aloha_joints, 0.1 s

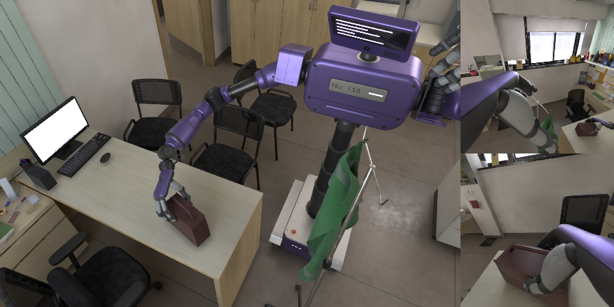R joints 19 59 -21 69 109 -44 -10, 784 -680 166, 12 64 -76, 99 -16 2, 100, tips 26 20 218, 36 148 220, 7 145 219, -22 141 213, -48 152 191. L joints 125 41 -45 99 -83 101 -100, 519 191 1134, 13 -59 -80, -99 0 -16, 168, tips 26 19 216, 37 -182 218, 7 -183 219, -22 -184 213, -49 -181 180. Torso joints 635. Camera 1472 24 1593, -60 -33 -72, -45 89 -3
[2.173, 0.708, -0.788, 1.729, -1.445, 1.764, -1.740, 1.00, 0.026, 0.019, 0.216, 0.037, -0.182, 0.218, 0.007, -0.183, 0.219, -0.022, -0.184, 0.213, -0.049, -0.181, 0.180, 0.328, 1.027, -0.367, 1.205, 1.910, -0.760, -0.169, 0.60, 0.026, 0.020, 0.218, 0.036, 0.148, 0.220, 0.007, 0.145, 0.219, -0.022, 0.141, 0.213, -0.048, 0.152, 0.191, 0.635]

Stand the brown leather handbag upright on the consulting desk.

[2.174, 0.708, -0.788, 1.729, -1.445, 1.764, -1.740, 1.00, 0.026, 0.018, 0.216, 0.037, -0.182, 0.218, 0.007, -0.183, 0.219, -0.022, -0.184, 0.213, -0.049, -0.181, 0.180, 0.328, 1.026, -0.366, 1.204, 1.910, -0.761, -0.171, 0.71, 0.026, 0.008, 0.218, 0.036, 0.160, 0.220, 0.007, 0.156, 0.219, -0.022, 0.156, 0.213, -0.047, 0.158, 0.190, 0.635]
